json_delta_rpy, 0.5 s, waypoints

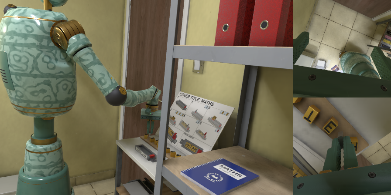R 456 -316 59, 0 0 -100, -74 67 0, 7. L 332 391 465, 43 -3 -90, -3 -100 2, 110. Base. Camera -382 -1202 481, 66 73 -19, 75 -66 7

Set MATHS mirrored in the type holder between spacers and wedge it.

{"right": {"position": {"x": -49.7, "y": -29.1, "z": 18.4}, "rotation": {"roll": 3.0, "pitch": -2.8, "yaw": -25.1}, "grip": 0.00}, "left": {"position": {"x": -0.3, "y": -0.3, "z": 0.1}}, "base": {"forward": -0.1, "left": 0.0, "turn_left": 0.0}}
